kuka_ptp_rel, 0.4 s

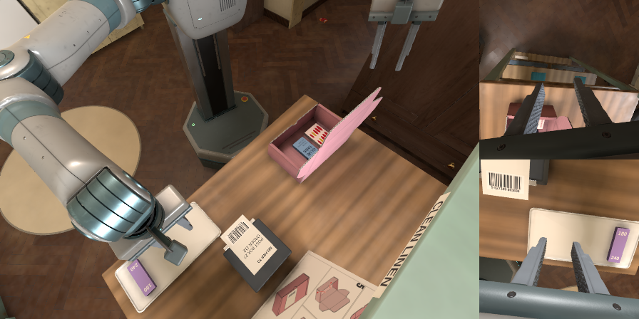R joints 100 45 -97 67 97 -93 9, 719 -423 115, 0 1 -100, 22 -97 -1, 42. L joints 112 46 -99 108 -87 88 3, 624 262 183, 24 6 -97, 82 52 23, 50. Torso joints 638. Base. Camera 870 -313 633, -41 18 -89, 51 86 -6

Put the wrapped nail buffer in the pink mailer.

R: PTP_REL {A1 -2.15, A2 -2.15, A3 -0.84, A4 -22.12, A5 -0.66, A6 0.28, A7 -20.68}
L: PTP_REL {A1 -0.06, A2 0.01, A3 -0.02, A4 0.02, A5 -0.05, A6 -0.05, A7 0.01}
